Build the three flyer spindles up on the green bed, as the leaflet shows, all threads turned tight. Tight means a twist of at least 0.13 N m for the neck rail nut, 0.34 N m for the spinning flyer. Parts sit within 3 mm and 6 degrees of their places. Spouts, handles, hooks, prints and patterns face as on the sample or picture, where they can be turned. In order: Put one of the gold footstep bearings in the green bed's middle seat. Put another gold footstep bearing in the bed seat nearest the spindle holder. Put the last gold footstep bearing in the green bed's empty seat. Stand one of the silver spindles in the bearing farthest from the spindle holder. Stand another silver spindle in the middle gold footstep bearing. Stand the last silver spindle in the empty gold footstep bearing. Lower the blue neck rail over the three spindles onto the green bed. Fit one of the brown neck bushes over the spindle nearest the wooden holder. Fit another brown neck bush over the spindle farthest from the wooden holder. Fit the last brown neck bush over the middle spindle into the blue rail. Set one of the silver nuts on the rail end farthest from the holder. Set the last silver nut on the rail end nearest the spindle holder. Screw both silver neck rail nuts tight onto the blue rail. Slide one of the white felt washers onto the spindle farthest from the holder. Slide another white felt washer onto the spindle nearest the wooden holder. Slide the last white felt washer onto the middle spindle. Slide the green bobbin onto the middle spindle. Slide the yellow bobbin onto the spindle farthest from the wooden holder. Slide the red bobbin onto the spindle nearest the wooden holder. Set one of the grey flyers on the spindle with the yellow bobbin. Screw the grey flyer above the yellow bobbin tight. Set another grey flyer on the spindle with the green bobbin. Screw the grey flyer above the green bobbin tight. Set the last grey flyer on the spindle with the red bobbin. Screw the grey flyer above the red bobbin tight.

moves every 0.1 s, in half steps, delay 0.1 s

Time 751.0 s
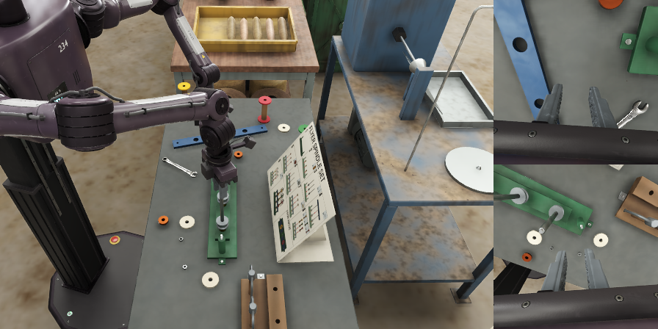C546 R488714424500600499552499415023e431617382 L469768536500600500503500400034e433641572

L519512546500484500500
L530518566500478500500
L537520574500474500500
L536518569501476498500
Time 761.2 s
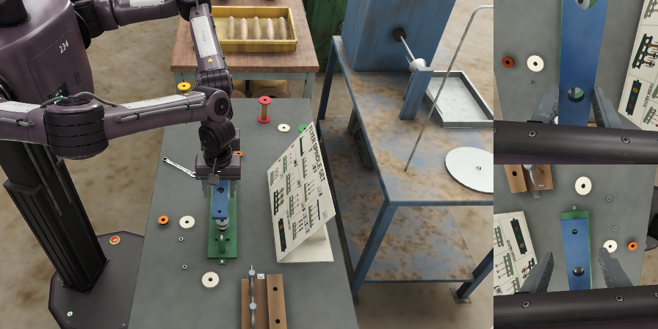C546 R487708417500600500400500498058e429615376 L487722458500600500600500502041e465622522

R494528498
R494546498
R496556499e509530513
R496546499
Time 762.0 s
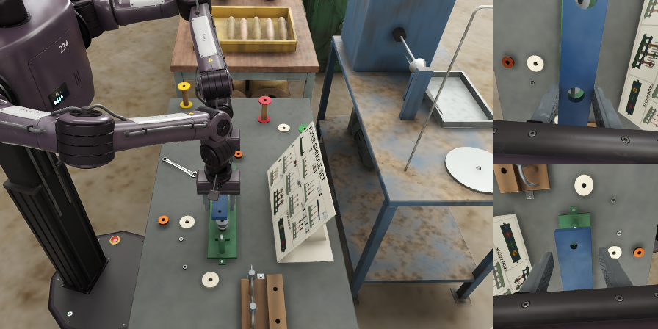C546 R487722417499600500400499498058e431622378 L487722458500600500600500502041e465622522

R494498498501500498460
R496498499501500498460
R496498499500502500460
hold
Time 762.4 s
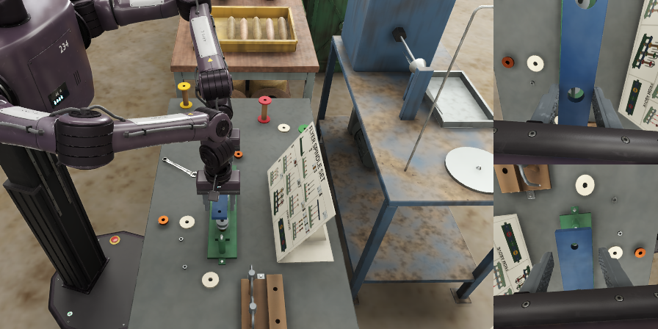C546 R487722417500600500400500498058e431622378 L487722458500600500600500502041e465622522

hold
R494498498500500500460
R494498498500500500490
R494498498501500498490
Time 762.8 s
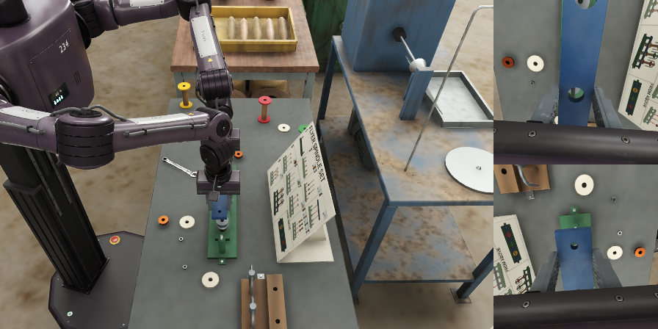C546 R487722417500600500400500498041e431622378 L486722458500600500600500502041e465622522

R496498499501498498490
R496498499500498500500
hold
hold
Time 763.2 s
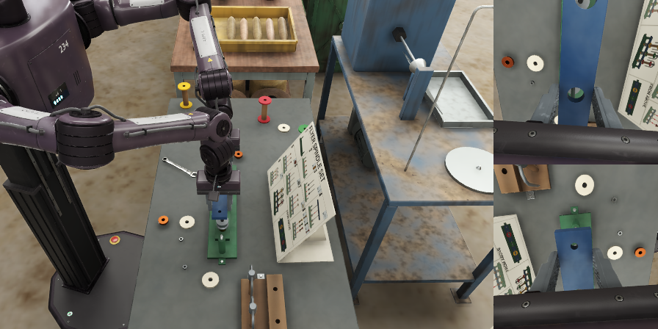C546 R487722417500600500400500498041e431622378 L487722458500600500600500502041e465622522

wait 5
L496486499
hold
hold
hold
L496498499500500500516
hold
hold
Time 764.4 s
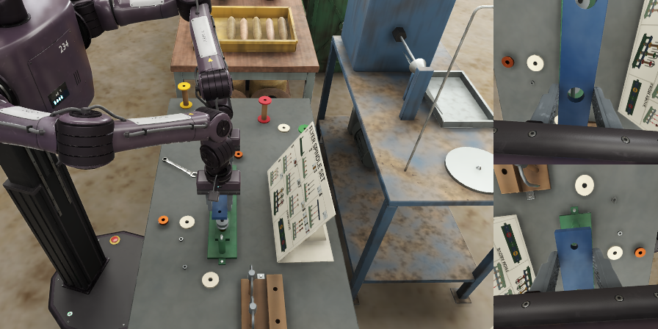C546 R487722417500600500400500498041e431622378 L486722458500600500600500502041e465622522

hold
hold
hold
L496500507
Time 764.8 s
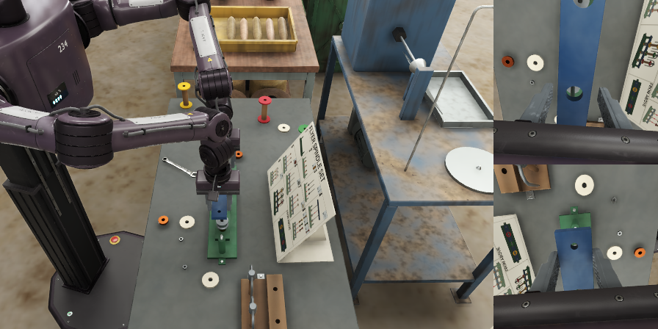C546 R487722417500600500400500498041e431622378 L487721458500600500600500502057e465622522

L495500519
L496500540
L494500569
L495498592
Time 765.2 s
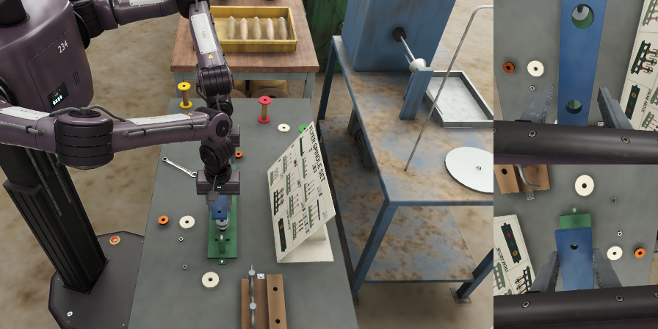C546 R487722417500600500400500498041e431622378 L486722466500600500600500502057e463622530

L496498604e471492581
L494498604
L493498599
L494498585
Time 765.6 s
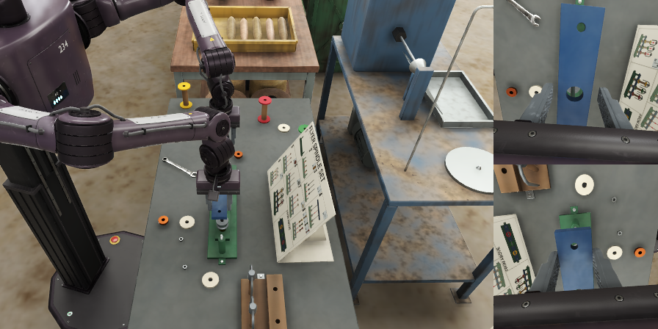C546 R487722417500600500400500498041e431622378 L486722489500600500600500502057e455621549

L497498559
L495498534
L497498512
L498498501
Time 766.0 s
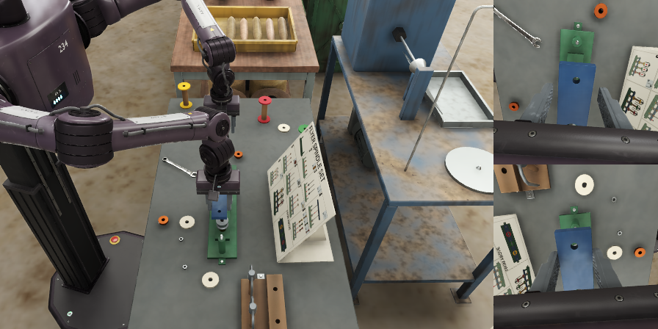C546 R487722417500600500400500498041e431622378 L486722498500600500600500502057e451621555

hold
L496498499500500500460
L496498499500500500460
L496498499500500500460
hold
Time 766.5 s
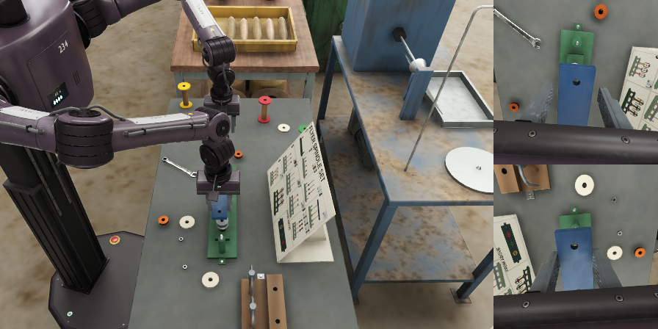C546 R487722417500600500400500498041e431622378 L486722498500600500600500502052e451621556

L497498497500500500460
L499498498501500498490
L499498498501500498490
L498498499500500500490
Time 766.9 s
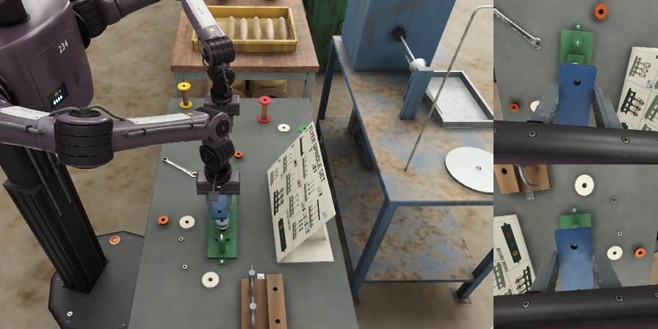C546 R487722417500600500400500498041e431622378 L486722498500600500600500502041e451622556

hold
hold
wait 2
R496488499 L496488499
R495480503 L497480503
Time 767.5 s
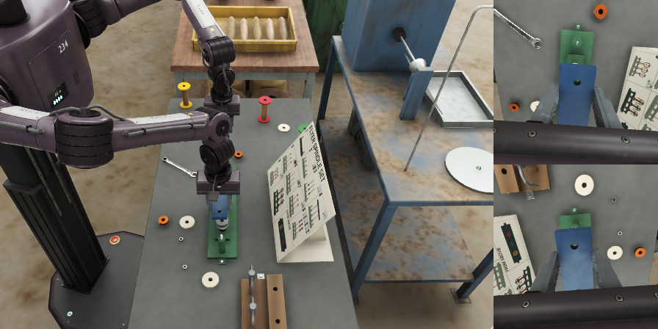C546 R487722417500600500400500498041e431622378 L486722498500600500600500502041e450622556

R496478515 L498478516
R495484528 L493482527e488490513
R492488529 L492488529
R494496521 L494496521
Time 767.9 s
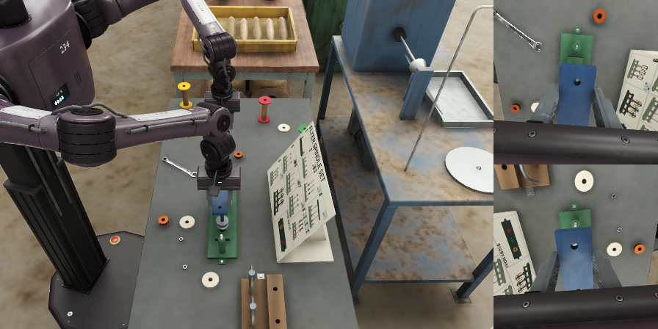C546 R487720421500600500400500498041e431621380 L486720502499600500600501502041e448621559

R496508509 L496508509
R496518499 L499518498
R497534495 L497532495
R497544497 L497542497
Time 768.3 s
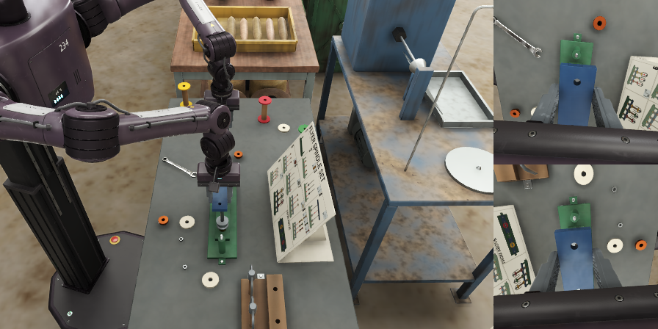C546 R487724424500600500400500498041e432625382 L486724505500600500600500502041e448623559

R494538500 L494538498e511528488
R494522500 L496524501501500498500e508524492
R494506500 L494506500
hold
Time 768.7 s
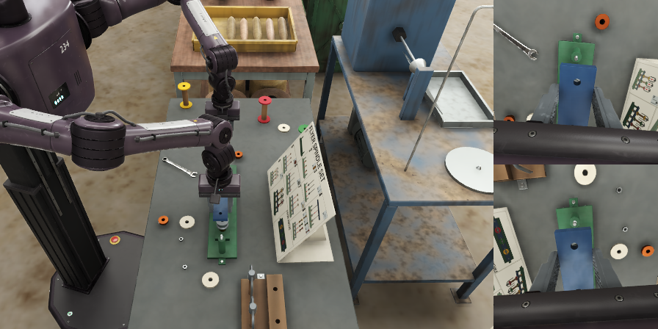C546 R487732424500600500400500498041e433629383 L486733505500600500600500502041e449627559

hold
hold
L499492498
hold
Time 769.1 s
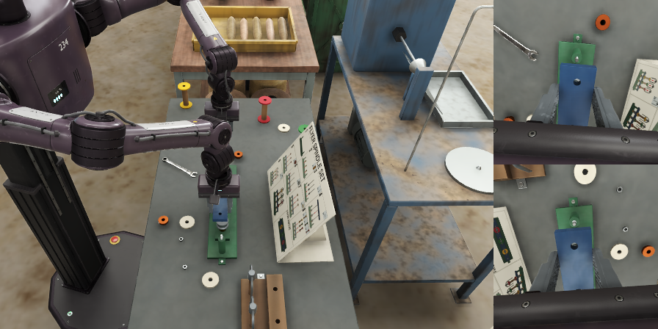C546 R487733424500600500400500498041e433629384 L485733505500600500600500502041e449627558

R496498499 L496500499
R496512499 L496512499
R494532498 L496530499
R494552498 L496552499
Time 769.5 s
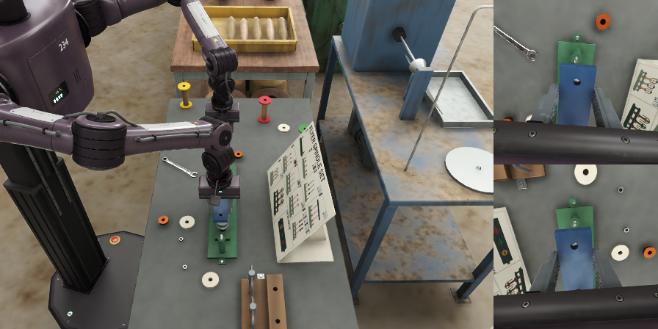C546 R487736424500600500400500498041e433632385 L486736505500600500600500502041e450629557

R496566499 L496566499
R498568499 L496566499
R496554499 L496554499
R494534498 L496534499
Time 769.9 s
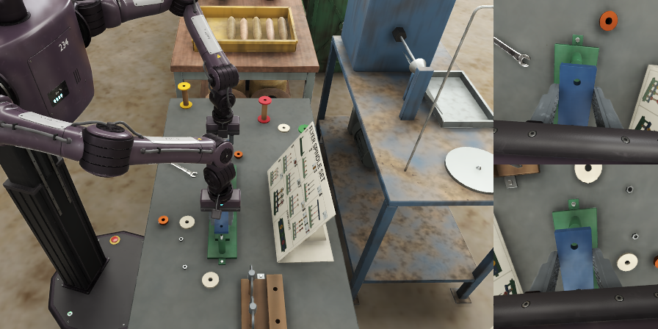C546 R488752424500600500400500497041e433643390 L486752505500600500600500503041e453636553

R494518498 L496518499
R494510498 L495510497
R494510498 L494510498
R496512499 L498512499
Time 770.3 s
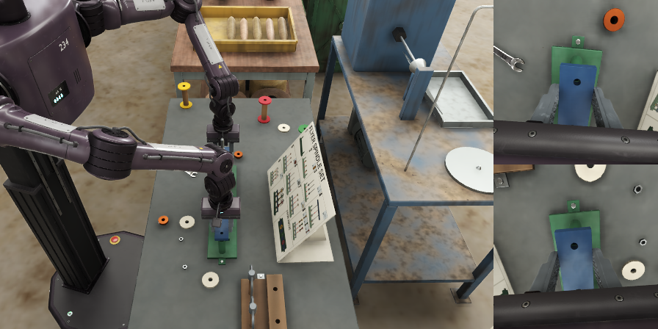C546 R488758424500600500400500497041e432646393 L485758505500600500600500503041e453639551

R496512499 L499512498e505520489
R496508499 L497508497
R496502499 L496502499
hold
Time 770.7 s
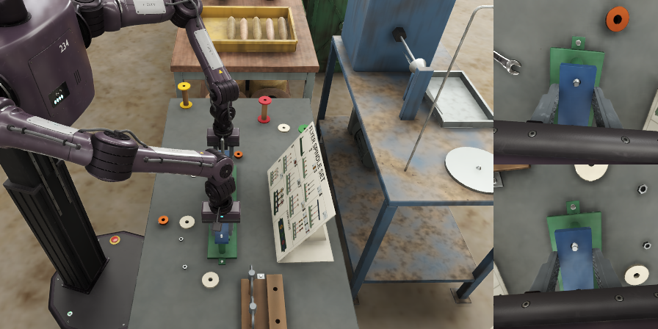C546 R488761424500600500400500498041e432649394 L485762505500600500600500503041e454642550

hold
hold
R496494499 L498494499
R496498499500500500511 L499498498501500498511
hold
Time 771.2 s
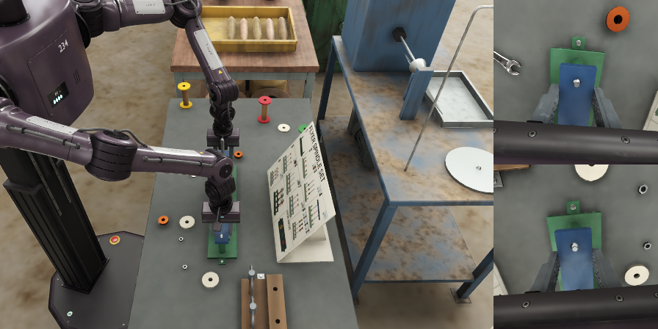C546 R488761424500600500400500497041e432649395 L485762505500600500600500503041e454642550

hold
hold
hold
hold
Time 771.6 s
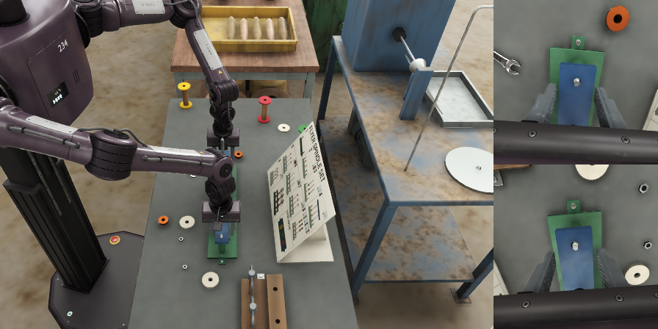C546 R488761424500600500400500497052e432649395 L486762504500600500600500503052e454642550

R495496497 L496496501
R495482497 L496484501
R496472499 L498472501
R496478499e498508493 L498476499
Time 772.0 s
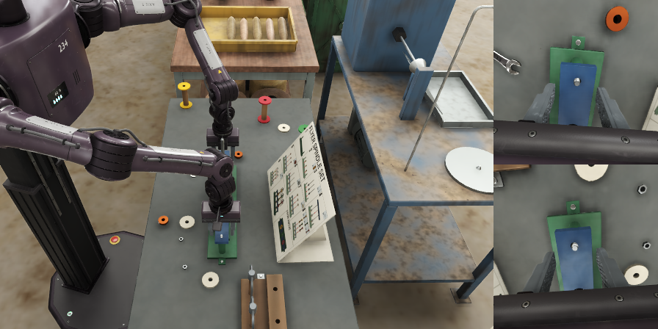C546 R488760424500600500400500497052e432648394 L485760505500600500600500503052e453641551

Re489532493
Re486538496
Re489536503
Re488534505
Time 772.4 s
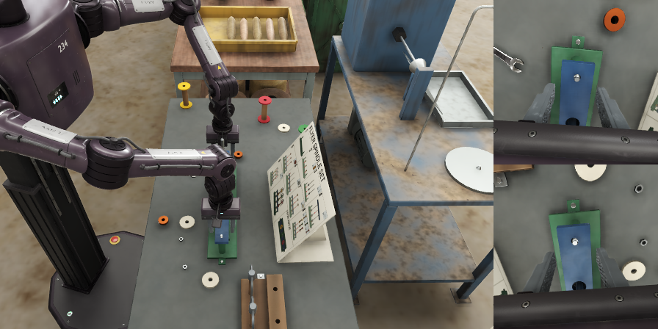C546 R488757424500600500400500497052e430654391 L485758505500600500600500503052e453640552

Re488534507
Re488532507
Re488530507
Re487528509
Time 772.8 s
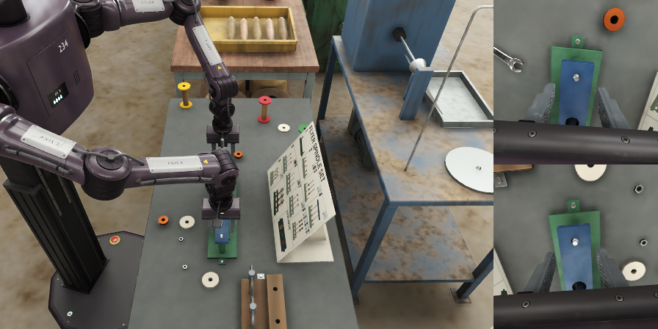C546 R488758424500600500400500497052e427661390 L485758505500600500600500503052e453640552

Re487528511
Re487526511
Re487526511
R496498499e487526511
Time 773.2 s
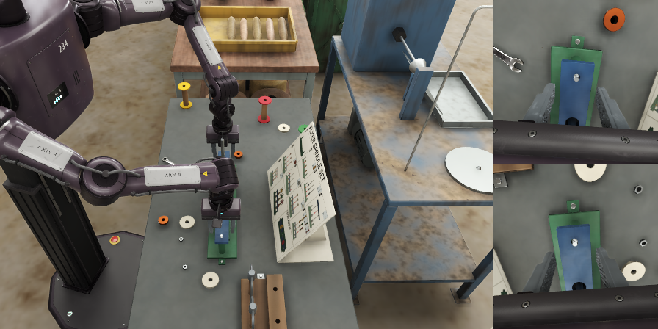C546 R488757424500600500400500497052e424668391 L485758505500600500600500503052e453640552

Re486526513
Re486524513
Re484524512
Re484526514
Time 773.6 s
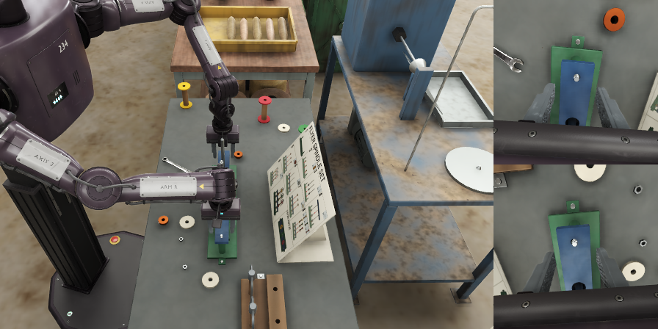C546 R488758424500600500400500497052e420674392 L485758505500600500600500503052e453640552

Re481526516
Re481526518
Re479524517
Re479526517
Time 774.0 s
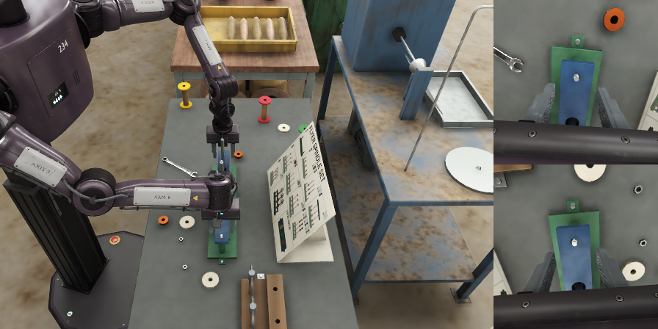C546 R488758424500600500400500497052e415681396 L485758505500600500600500503052e453640552

Re477526519
Re477524519
Re477522519
R496496499498500499496e477520519 L498498499
